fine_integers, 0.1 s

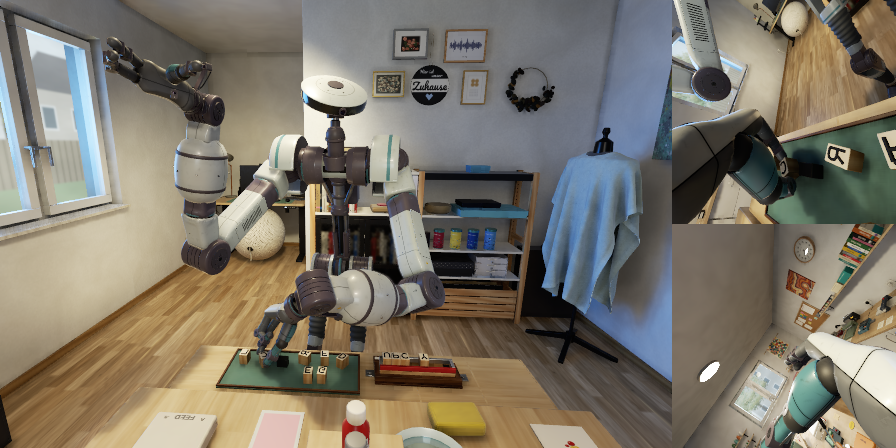R 705 -222 710, 75 64 16, 63 -77 12, 119, tips 21 -14 152, 30 130 154, 6 130 155. L 612 -67 20, 28 -37 -88, 73 68 -5, 17, tips 21 -32 153, 23 -83 155, 9 -55 93. Base. Camera 1339 273 546, -95 -20 -22, -21 98 1
70463,-22228,71010,-16378,-7183,-20152,11900,2130,-1359,15191,2995,12962,15359,575,13029,15450,61216,-6650,2046,10633,24818,-3247,1704,2129,-3150,15330,2267,-8333,15501,881,-5455,9282,0,0,0

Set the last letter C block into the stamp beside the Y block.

70467,-22226,71008,-16378,-7183,-20151,11900,2124,-1353,15192,2996,12954,15362,572,13023,15453,61227,-6647,2060,10631,24817,-3245,1032,2128,-3664,15318,2348,-7901,15492,878,-5453,9291,4,-9,1
